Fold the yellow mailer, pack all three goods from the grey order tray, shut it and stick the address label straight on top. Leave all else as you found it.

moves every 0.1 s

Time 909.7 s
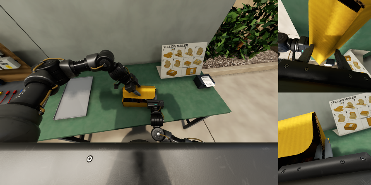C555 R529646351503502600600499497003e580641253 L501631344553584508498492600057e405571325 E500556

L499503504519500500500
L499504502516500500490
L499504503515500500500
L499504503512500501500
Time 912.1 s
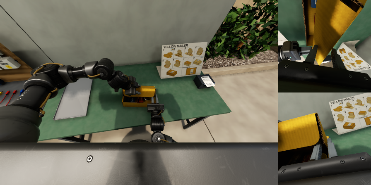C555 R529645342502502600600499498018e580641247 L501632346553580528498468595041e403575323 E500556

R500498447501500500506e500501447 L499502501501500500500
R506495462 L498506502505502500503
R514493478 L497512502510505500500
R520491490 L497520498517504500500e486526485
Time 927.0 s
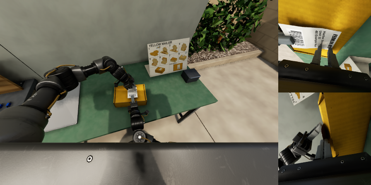C555 R487650344482512598501599488000e554642248 L493652364550587504492500600019e411580324 E500556

R500498500
R500497500
hold
R501499498
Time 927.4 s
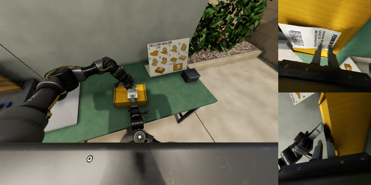C555 R487649344482512598501599488013e554642248 L493652364550586504492500600019e411581324 E500556

R503500485
R506499472e509503481 L499502499
R511495461e514503474 L497497499
R517489462e519503473 L493492498
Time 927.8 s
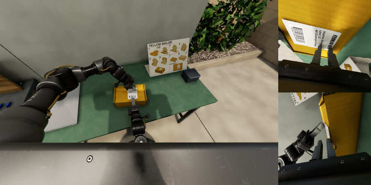C555 R489648335482512598501599488013e557643242 L493652363550587504492500600019e411581324 E500556

R526481471e525501478 L481490495
R534474483e530501486 L471495490
R539470492e533499493 L474503492
R540471496e532499496 L487509496
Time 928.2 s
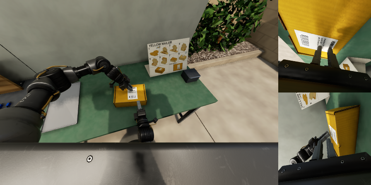C555 R501639327482513597501599487013e568643236 L484650361550587505491500600019e402580322 E500556

R533476498e525498497 L499509500
R524483499501501500537e517498498 L502507500
R512491499e508499499 L501503500
hold
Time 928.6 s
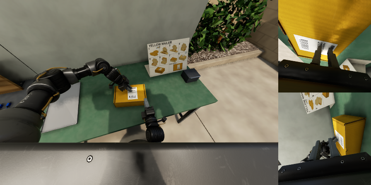C555 R510632326482512598501599488031e575643235 L484652361550586505491499600019e402581321 E500556

R499500501500500500500
R499500501
hold
L499502499
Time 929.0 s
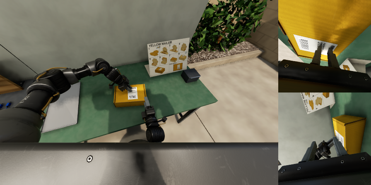C555 R510632326482512598501599488050e575643235 L484652361550586505491499600019e402581321 E500556

L499497496
L500492490
L503491472e487498495
L504496456
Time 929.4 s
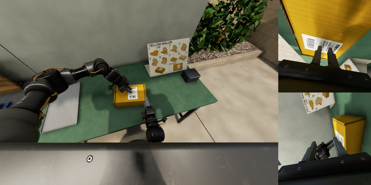C555 R510632326482512598501599488050e576643235 L485650354550587505491500600019e400581320 E500556

L503504462
L501508481
L500509497
L500508501
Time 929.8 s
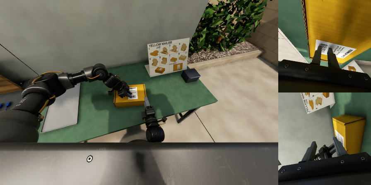C555 R510632326482512598501599488050e576642235 L485653347550587505491500600019e396583317 E500556

hold
hold
L503497500
L507491500
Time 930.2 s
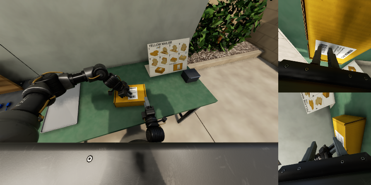C555 R510632326482512598501599488050e576642235 L486652347550586505491500600019e397584317 E500556

L520490502
L530495503
L526503502
L513508501
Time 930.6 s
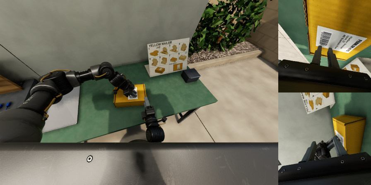C555 R510632326482512598501599488050e575642235 L494651348550587504491500600019e403583321 E500556

L501509500
L499507500
hold
R501500500 L500501500
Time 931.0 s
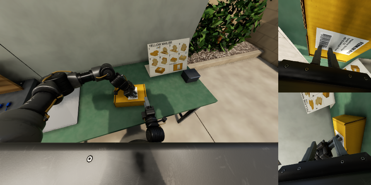C555 R510632326482512598501599488050e576643235 L495653348550586505491500600019e405585321 E500556

L497492500
L492482499499500500531
L478475495500500500500
L464475489
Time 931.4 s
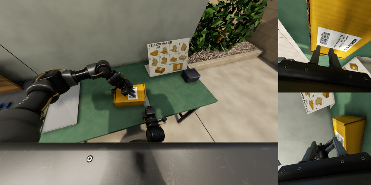C555 R510632326482512598501599488050e575642235 L489646347550587505491500600033e401582320 E500556

L454476486e456483485
L451477485e454480482
L452477486
L452477486
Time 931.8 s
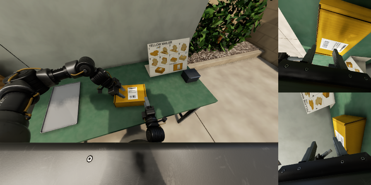C555 R510632326482512598501599488050e576642235 L471638341550587505491499600050e384575313 E500556

L453477486
L454478487
L463482489
L474487492
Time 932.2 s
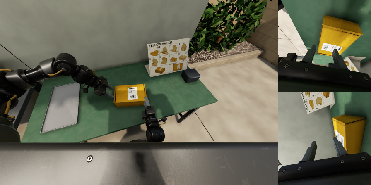C555 R511632326482512598501599488050e576643235 L456630337550586505491499600050e370569304 E500556

L487494496
hold
hold
hold
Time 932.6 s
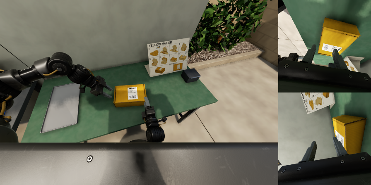C555 R510632326482512598501599488050e576642235 L453629336550587504491500600050e367567301 E500556

hold
hold
hold
hold
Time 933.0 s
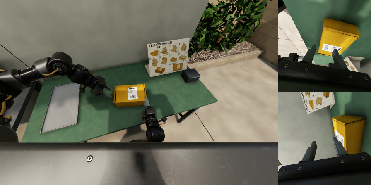C555 R510632326482512598501599488050e576642235 L453629336550587504491500600050e367567301 E500556

hold
hold
hold
hold
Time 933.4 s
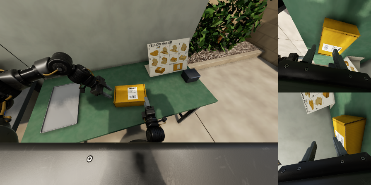C555 R510632326482512598501599488050e576642235 L453629336550587504491500600050e367567301 E500556

done
